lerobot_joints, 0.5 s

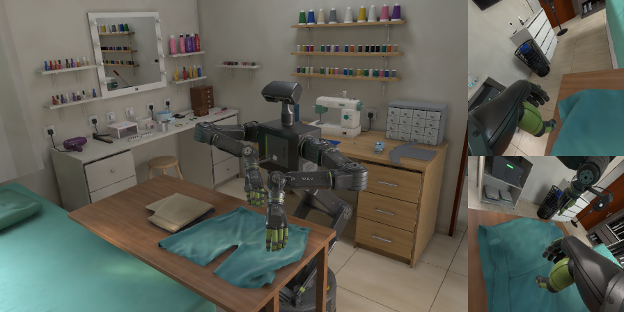R joints 102 9 -99 117 -121 55 -114, 346 143 907, 5 8 -100, 55 83 9, 42, tips 15 18 125, 21 75 125, 4 75 125, -13 76 121, -28 77 109. L joints 92 66 -90 103 50 -85 89, 536 414 912, 11 0 -99, -65 -76 -7, 41, tips 14 -19 124, 21 -75 125, 4 -75 125, -12 -76 122, -27 -78 109. Torso joints 324. Base. Camera 1291 1234 1644, -57 -75 -34, -79 62 -5
{"right_j1.pos": 102.3, "right_j2.pos": 9.5, "right_j3.pos": -98.5, "right_j4.pos": 117.0, "right_j5.pos": -120.7, "right_j6.pos": 54.9, "right_j7.pos": -114.1, "right_grip.pos": 44, "right_thumb_x.pos": 15.0, "right_thumb_y.pos": 18.5, "right_thumb_z.pos": 124.6, "right_index_x.pos": 21.1, "right_index_y.pos": 75.1, "right_index_z.pos": 125.0, "right_middle_x.pos": 3.9, "right_middle_y.pos": 75.5, "right_middle_z.pos": 125.3, "right_ring_x.pos": -12.5, "right_ring_y.pos": 75.5, "right_ring_z.pos": 121.5, "right_little_x.pos": -28.0, "right_little_y.pos": 77.3, "right_little_z.pos": 109.1, "left_j1.pos": 92.5, "left_j2.pos": 66.1, "left_j3.pos": -90.1, "left_j4.pos": 102.7, "left_j5.pos": 50.4, "left_j6.pos": -84.8, "left_j7.pos": 88.6, "left_grip.pos": 43, "left_thumb_x.pos": 14.5, "left_thumb_y.pos": -19.1, "left_thumb_z.pos": 124.4, "left_index_x.pos": 21.1, "left_index_y.pos": -75.2, "left_index_z.pos": 125.1, "left_middle_x.pos": 4.0, "left_middle_y.pos": -74.8, "left_middle_z.pos": 125.4, "left_ring_x.pos": -12.3, "left_ring_y.pos": -76.1, "left_ring_z.pos": 121.8, "left_little_x.pos": -27.5, "left_little_y.pos": -77.6, "left_little_z.pos": 109.2, "t1.pos": 324.2, "forward.pos": 0.0, "left.pos": 0.0, "turn_left.pos": 0.0}

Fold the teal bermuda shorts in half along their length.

{"right_j1.pos": 99.4, "right_j2.pos": -0.8, "right_j3.pos": -98.7, "right_j4.pos": 111.2, "right_j5.pos": -123.2, "right_j6.pos": 50.5, "right_j7.pos": -118.0, "right_grip.pos": 44, "right_thumb_x.pos": 15.4, "right_thumb_y.pos": 18.8, "right_thumb_z.pos": 124.1, "right_index_x.pos": 21.1, "right_index_y.pos": 75.3, "right_index_z.pos": 125.0, "right_middle_x.pos": 3.9, "right_middle_y.pos": 75.4, "right_middle_z.pos": 125.4, "right_ring_x.pos": -12.6, "right_ring_y.pos": 75.3, "right_ring_z.pos": 121.4, "right_little_x.pos": -27.9, "right_little_y.pos": 77.2, "right_little_z.pos": 109.1, "left_j1.pos": 91.0, "left_j2.pos": 62.1, "left_j3.pos": -90.3, "left_j4.pos": 94.9, "left_j5.pos": 49.5, "left_j6.pos": -87.2, "left_j7.pos": 92.8, "left_grip.pos": 43, "left_thumb_x.pos": 14.6, "left_thumb_y.pos": -18.8, "left_thumb_z.pos": 124.4, "left_index_x.pos": 21.1, "left_index_y.pos": -75.0, "left_index_z.pos": 125.5, "left_middle_x.pos": 4.0, "left_middle_y.pos": -74.5, "left_middle_z.pos": 124.9, "left_ring_x.pos": -12.3, "left_ring_y.pos": -76.2, "left_ring_z.pos": 121.7, "left_little_x.pos": -27.4, "left_little_y.pos": -77.4, "left_little_z.pos": 109.2, "t1.pos": 324.2, "forward.pos": 0.0, "left.pos": 0.0, "turn_left.pos": 0.0}
